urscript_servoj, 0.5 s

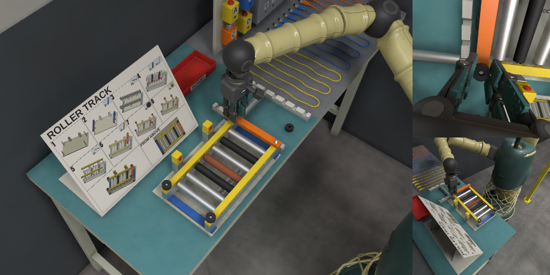R joints 114 39 81 98 -71 -94 -101, 745 -134 93, 0 0 -100, 36 93 0, 23. Torso joints 405. Base. Camera 424 652 1151, 27 -51 -82, -88 -47 0
servoj([1.9961, 0.6796, 1.4193, 1.7023, -1.2306, -1.6480, -1.7649])
rq_move(202)
set_torso([0.405])
set_base([0.000, 0.000, 0.0000])

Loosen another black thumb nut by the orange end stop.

servoj([1.9232, 0.6888, 1.5178, 1.7046, -1.2794, -1.7036, -2.7374])
rq_move(167)
set_base([0.000, 0.000, -0.0004])
